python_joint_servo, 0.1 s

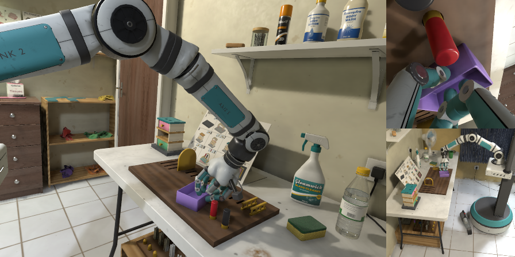R joints 0 58 68 27 71 -130, 675 111 807, -23 43 -87, -40 78 49, 18, tips 0 -14 147, -20 7 93, 11 14 147, -11 15 146, -47 -15 147. Torso joints 611. Base. Camera 298 -436 1153, 48 85 -20, 88 -47 10
arm.servo_j([-0.003, 1.007, 1.190, 0.474, 1.234, -2.265])
arm.gripper.move(0.018)
arm.move_thumb(0.000, -0.014, 0.147)
arm.move_index(-0.020, 0.007, 0.093)
arm.move_middle(0.011, 0.014, 0.147)
arm.move_ring(-0.011, 0.015, 0.146)
arm.move_little(-0.047, -0.015, 0.147)
torso.move(0.611)
base.move(0.000, 0.000, 0.000)

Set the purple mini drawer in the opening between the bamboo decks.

arm.servo_j([-0.002, 1.024, 1.186, 0.476, 1.221, -2.272])
arm.move_thumb(0.000, -0.015, 0.147)
arm.move_middle(0.011, 0.015, 0.147)
